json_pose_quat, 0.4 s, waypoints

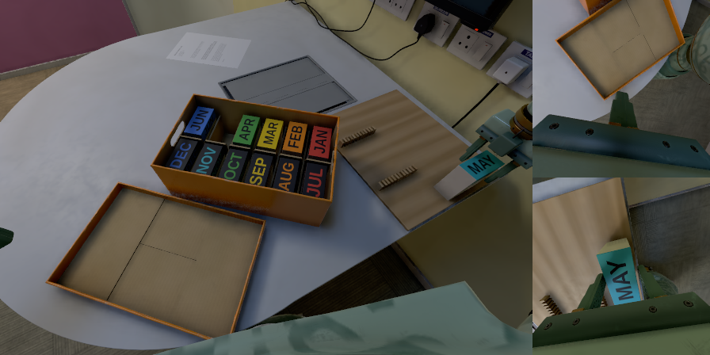R 374 -553 98, 0 1 -100, -96 -27 0, 56. L 339 325 224, -8 -24 -97, -95 -27 14, 0. Base. Head -11 57. Camera 162 -14 542, 53 -11 -84, -20 -98 0
{"right": {"position": [0.374, -0.553, 0.098], "rotation": [0.002, -0.797, 0.604, 0.003], "gripper": 0.056}, "left": {"position": [0.339, 0.325, 0.224], "rotation": [0.122, 0.795, -0.592, 0.042], "gripper": 0.000}, "base": [0.000, 0.000, 0.000], "head": [-0.199, 1.001]}

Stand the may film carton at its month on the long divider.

{"right": {"rotation": [0.002, -0.797, 0.604, 0.002], "gripper": 0.042}}
